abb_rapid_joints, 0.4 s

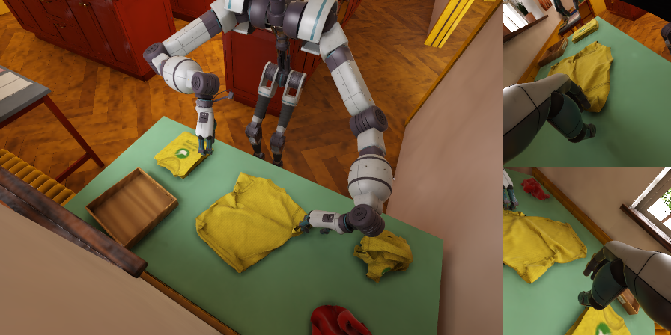R joints 87 34 -68 114 44 -81 52, 699 8 188, 0 0 -100, 94 34 0, 40, tips 21 28 154, 30 88 154, 6 88 154. L joints 70 49 -33 53 93 -89 -89, 755 542 35, 0 0 -100, -19 98 0, 39, tips 22 -28 153, 30 -88 154, 6 -88 154. Torso joints 485. Base. Camera 1206 466 974, -51 -26 -82, -48 88 2
T_ROB_R: MoveAbsJ [87.4,34.3,-67.8,113.6,44.5,-81.3,51.6], vmax, fine, tool0;
T_ROB_R: g_MoveTo 39.7;
T_ROB_R: Set_thumb [21.2,27.9,153.5];
T_ROB_R: Set_index [29.9,88.0,154.3];
T_ROB_R: Set_middle [5.7,88.0,154.5];
T_ROB_L: MoveAbsJ [70.2,49.0,-33.5,53.4,93.1,-89.4,-88.5], vmax, fine, tool0;
T_ROB_L: g_MoveTo 39.2;
T_ROB_L: Set_thumb [21.5,-28.3,153.0];
T_ROB_L: Set_index [29.6,-87.7,154.3];
T_ROB_L: Set_middle [5.9,-88.1,154.3];
Set_torso [484.8];
Set_base [0.0,0.0,0.0];

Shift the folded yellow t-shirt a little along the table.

T_ROB_R: Set_thumb [21.2,28.2,152.7];
T_ROB_R: Set_index [29.8,88.5,154.7];
T_ROB_R: Set_middle [5.8,88.1,154.4];
T_ROB_L: MoveAbsJ [69.9,49.9,-32.8,54.4,93.4,-89.2,-87.1], vmax, fine, tool0;
T_ROB_L: g_MoveTo 39.4;
T_ROB_L: Set_thumb [21.6,-27.8,153.0];
T_ROB_L: Set_index [29.7,-88.3,154.4];
T_ROB_L: Set_middle [5.8,-88.1,154.2];
